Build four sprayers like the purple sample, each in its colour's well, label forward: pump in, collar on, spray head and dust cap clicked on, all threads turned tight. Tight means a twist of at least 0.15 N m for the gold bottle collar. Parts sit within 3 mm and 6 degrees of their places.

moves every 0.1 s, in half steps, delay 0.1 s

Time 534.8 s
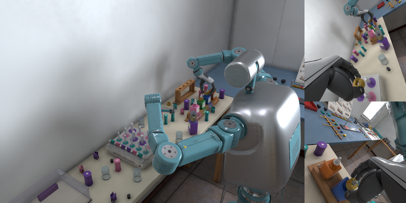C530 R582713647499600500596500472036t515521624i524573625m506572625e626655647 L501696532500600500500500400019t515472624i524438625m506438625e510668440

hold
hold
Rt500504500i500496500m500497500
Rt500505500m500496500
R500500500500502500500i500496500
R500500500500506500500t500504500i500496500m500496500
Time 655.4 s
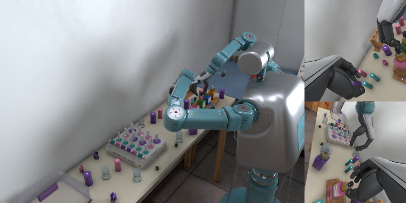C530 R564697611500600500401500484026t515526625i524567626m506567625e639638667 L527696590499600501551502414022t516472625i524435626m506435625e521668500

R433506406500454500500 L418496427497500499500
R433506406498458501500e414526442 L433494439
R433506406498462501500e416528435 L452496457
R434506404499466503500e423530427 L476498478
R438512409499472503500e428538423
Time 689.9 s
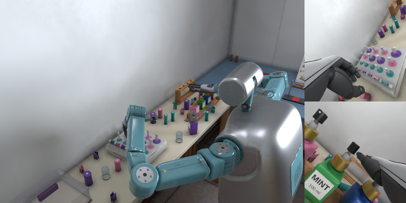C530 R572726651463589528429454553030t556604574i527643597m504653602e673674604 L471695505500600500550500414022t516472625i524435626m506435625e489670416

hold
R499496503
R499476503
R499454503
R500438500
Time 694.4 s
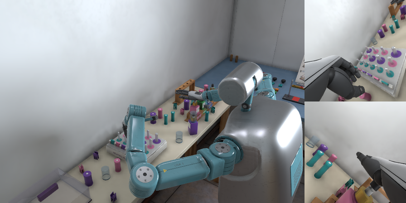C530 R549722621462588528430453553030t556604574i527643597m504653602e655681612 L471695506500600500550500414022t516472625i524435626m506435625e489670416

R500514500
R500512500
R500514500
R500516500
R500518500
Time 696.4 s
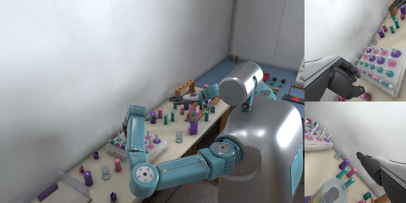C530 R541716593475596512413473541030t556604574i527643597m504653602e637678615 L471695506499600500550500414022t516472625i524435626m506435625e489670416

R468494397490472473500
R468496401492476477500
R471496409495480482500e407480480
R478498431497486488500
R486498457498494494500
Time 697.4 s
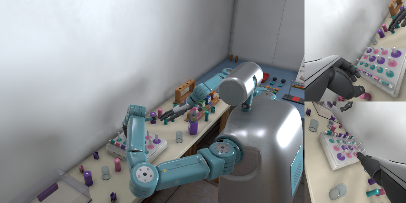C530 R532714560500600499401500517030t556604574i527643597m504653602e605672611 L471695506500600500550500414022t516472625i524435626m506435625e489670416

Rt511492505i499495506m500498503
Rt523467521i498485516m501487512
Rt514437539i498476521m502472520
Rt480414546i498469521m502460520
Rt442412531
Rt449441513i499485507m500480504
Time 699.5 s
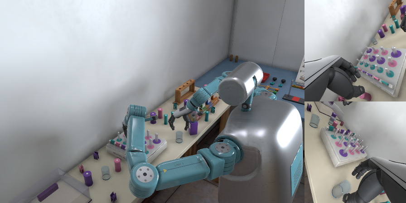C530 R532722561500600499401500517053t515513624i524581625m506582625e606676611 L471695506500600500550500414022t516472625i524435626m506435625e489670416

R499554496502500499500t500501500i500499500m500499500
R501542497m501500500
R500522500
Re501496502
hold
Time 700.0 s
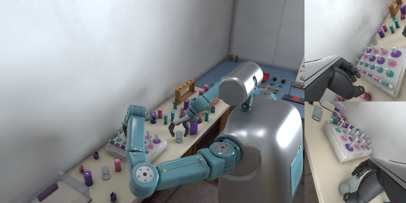C530 R532732560500600500401500517049t515515624i524579625m507579625e606683610 L471695506500600500550500414022t516472625i524435626m506435625e489670416

hold
Rt500505500i500495500m500496500
Rm500495500
Rt500505500i500495500
Rt500504500i500495500m500495500
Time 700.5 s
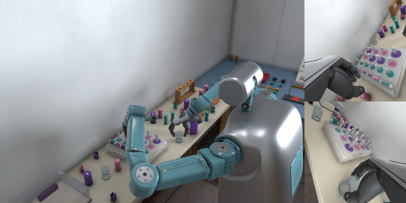C530 R532732560500600500401500517042t515518624i524575626m507576625e606682610 L471695506500600500550500414022t516472625i524435626m506435625e489670416

Rt500504500i500495500m500495500
Rt500504500i500495500m500495500
Rt500504500i500494500m500495500
Rt500501500i500499500m499500500
Rt500507498i499497499m499498499
Rt501514497i499495498m499496498
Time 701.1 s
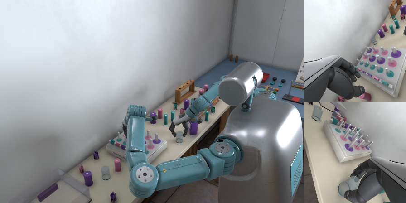C530 R532732560500600500401500517034t515521625i524569626m507570625e606682610 L471695506500600500550500414022t516472625i524435626m506435625e489670416

R500490500t501517496i499492498m500493498
R500460500t501515497
R500430500i499491498m500492498
R500406500
R503394501m500493498e498438501
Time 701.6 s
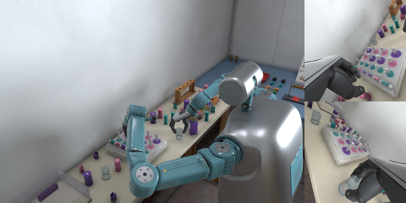C530 R532724560500600500401500517031t515524624i524569625m506569625e605678611 L471695506500600500550500414022t516472625i524435626m506435625e489670416

R503390505t501515496e503436501
R511396517e516442502
R524410539e543456510
R539430563e569474517
R550458579e591496521
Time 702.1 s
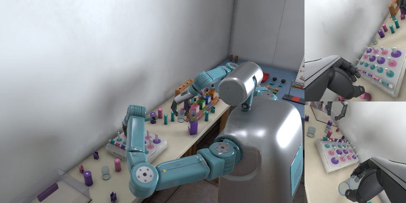C530 R534697564500600500401500517030t515524624i524569625m506569625e609663612 L471695505500600500550500414022t516472625i524435626m506435625e489670416

R554482589500500500500e600508517
R556494592
R557500594
R557500594
R557500594500500500500
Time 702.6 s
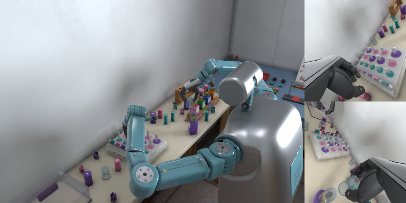C530 R549691587500600500401500517030t515524624i524569625m506569625e635665615 L471695506500600500550500414022t516472625i524435626m506435625e489670416

R557500594
R557498594
R556498592
R559498593
R559500593
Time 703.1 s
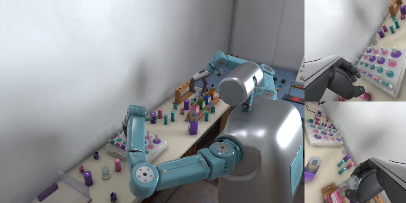C530 R564691612499600500401499517030t515524624i524569625m506569625e655669612 L471695506500600500550500414022t516472625i524435626m506435625e489670416

R557500594
R556500592
R556500592
R557498594
R557498594
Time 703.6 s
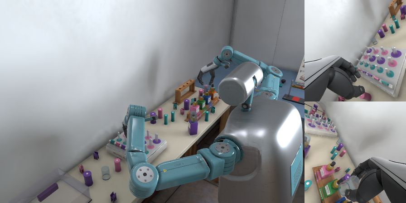C530 R579691637499600500401499517030t515524624i524569625m506569625e664670609 L471695506500600500550500414022t516472625i524435626m506435625e489670416

R556500592
R551504584e488494508
R540514564
R528518542
R512514518
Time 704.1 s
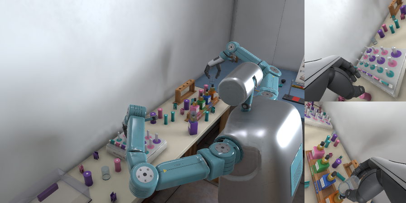C530 R593692659499600500401499517030t515524624i524569625m506569625e662669609 L471695506500600500550500414022t516472625i524435626m506435625e489670416

R502504506
Rt500514497
R500500500
hold
hold
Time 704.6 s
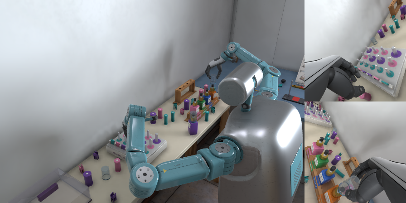C530 R594694662500600500401500517030t515524624i524569625m506569625e661669610 L471695506500600500550500414022t516472625i524435626m506435625e489670416

hold
hold
R500506500
R499514498
R497526499
R498534501
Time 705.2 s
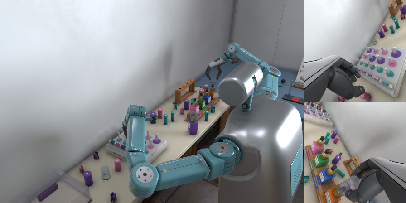C530 R594696662500600500401500517030t515524624i524569625m506569625e662670609 L471695506500600500550500414022t516472625i524435626m506435625e489670416

R500534500
R502530499
R500524500
R500522500
R500520500
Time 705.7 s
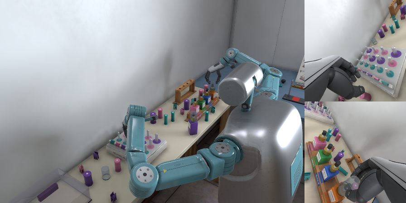C530 R594704662500600500401500517030t515524624i524569625m506569625e664671609 L471695506500600500550500414022t516472625i524435626m506435625e489670416

R500518500
R500512500
hold
hold
hold
R500504500t502523494i499488497m500489496
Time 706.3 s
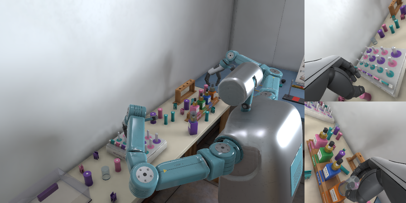C530 R594707662500600500401500517030t515524624i524569625m506569625e665672608 L471695506500600500550500414022t516472625i524435626m506435625e489670416

R499508503t503529491i498485496m500486495
R501510502t503530490m499486494
R500510500i498483495m499485494
R500512500t503530489
R500512500
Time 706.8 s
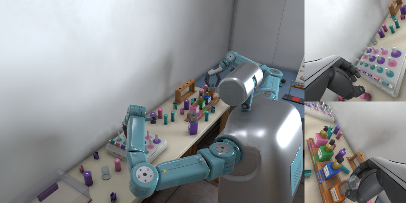C530 R594709662499600500401499517029t515524624i524568625m506569625e665672608 L471695505500600500550500414022t516472625i524435626m506435625e489670416

R502516499
R502520499
R503524501
R503526501
R503526501
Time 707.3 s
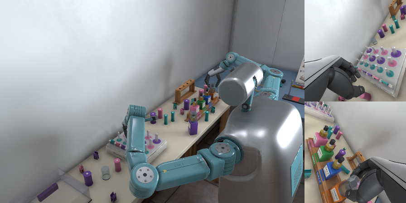C530 R594709662498600501401498517030t515524624i525568625m506568624e665672608 L471695505500600500550500414022t516472625i524435626m506435625e489670416

hold
R501514502
R500502500
R500502500
hold
hold
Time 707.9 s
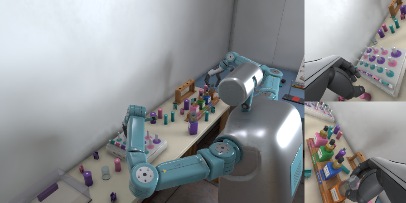C530 R594709662499600500401499517030t515524624i525568625m506568624e665672608 L471695506500600500550500414022t516472625i524435626m506435625e489670416

hold
Rt502524493i498488497m499489496 Lt499502500i500499500m500498500
Rt501508498i499496499m500496499 Lt499507500i500493500m500493500
Rt500499500i500501500m500501500 Lt500513500i500488500m500487500
R501498502499502498500t500499500i500501500 L497502499t500512500i500488500m500488500
R499472503t500499500i500502500m500502500 L481516493
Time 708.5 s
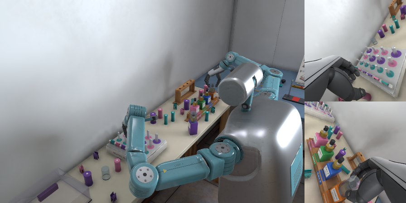C530 R594709662499600500401499517033t515522624i525569625m506570625e665672608 L471695505500600500550500414039t515480625i524426626m506426626e489670416

R497442507500498500500t500499500i500502500m500502500 L461532485
R492428517t500495500i500506500m500506500 L441548477
R488436525t500493500i499507500m500507500 L428558471
R492462520t500495500m500505500 L424564469
Rt501498500 L424564469
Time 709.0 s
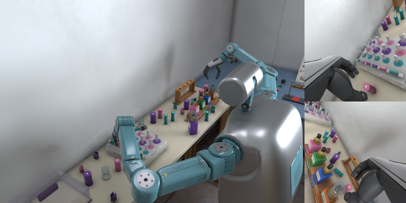C530 R592695666499600500401499516045t514516624i525576625m506577625e658670611 L457706500500600500550500414049t515485625i524421626m506421626e491673412

L427562469
L431558472
L447544478
Rt500501500 L464528485
L484514494
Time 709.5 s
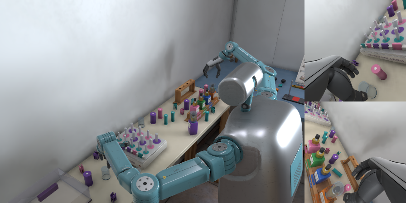C530 R592694666500600500401500516048t515515624i524578625m506577625e656670612 L441720493500600500550500414049t515485625i524421626m506421626e491678412

R500500500
hold
hold
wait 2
L500524500
L501546502e502506499
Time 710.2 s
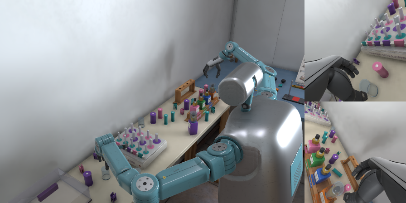C530 R593694666500600500401500516047t515516624i524578625m506577625e656670612 L439721493500600500550500414049t515485625i524421626m506421626e491679412

L501554502
L500546500
L502530499
hold
L500500500
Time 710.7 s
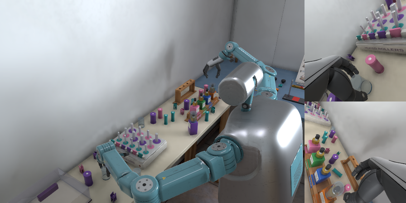C530 R592694666500600500401500516047t515516624i524578625m506577625e656670612 L440732493500600500550500414049t515485625i524421626m506421626e491681412

hold
Lt500495500i500503500m500503500
Lt500493500i500505500m500505500
Li500506500m500505500
Lt500494500i500506500m500505500
Lt500494500i500506500m500505500
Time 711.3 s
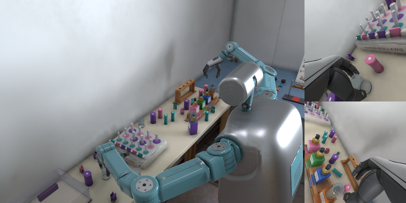C530 R593694666500600500401500516047t515516624i524578625m506577625e656670612 L440732493500600500550500414040t515480625i524425626m506425626e491681412

Lt500494500i500506500m500505500
Lt500498499i500502499m500501499
Lt500492498i500504499m500503499
Lt501486496i499506498m500505498
Lt502482495i499508498m500507498
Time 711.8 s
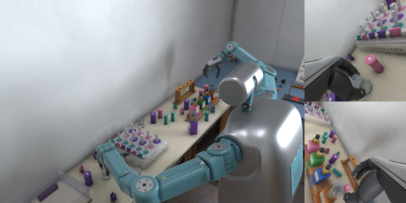C530 R593694666500600500401500516047t515516624i524578625m506577625e656670612 L440732493500600500550500414033t515477625i524430625m506428625e491681412

L500494500i499509498m500508498
L500468500t502485496
L504436502
L516414509499500498500
L531406518
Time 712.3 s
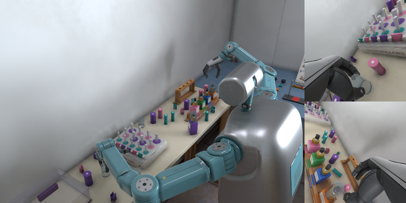C530 R592694666500600500401500516047t515516624i524578625m506577625e656670612 L440725493500600500550500414030t515475624i524430625m507429625e491680412

L553418530
L573436538
L585456545e496482508
L593470549e493484514
L595478550
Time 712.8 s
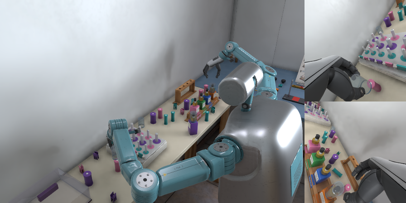C530 R593694666500600500401500516047t515516624i524578625m506577625e656670612 L455706501500600500551500414030t515475624i524430625m507429625e490674414

L594480551
L594478551
L595478552
L595478550
L594478551e487478567
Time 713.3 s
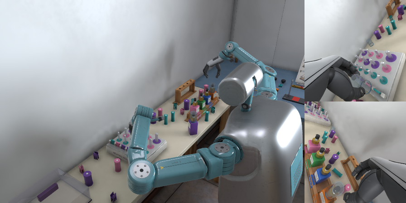C530 R593694666500600500401500516047t515516624i524578625m506577625e656670612 L480700515500600500551500414030t515475624i524430625m507429625e487672423

L594478551e489474574
L595478550e493474584
L595480550e498474590
L594480551e505470595
L594478551
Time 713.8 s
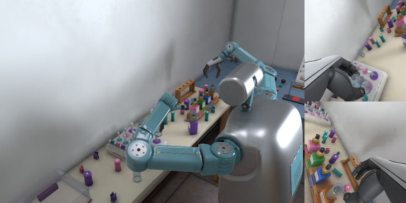C530 R593694666500600500401500516047t515516624i524578625m506577625e656670612 L505695528500600500551500414030t515475624i524430625m507429625e484665444

L594478551
L589480547
L575482541
L552488528
L529494515
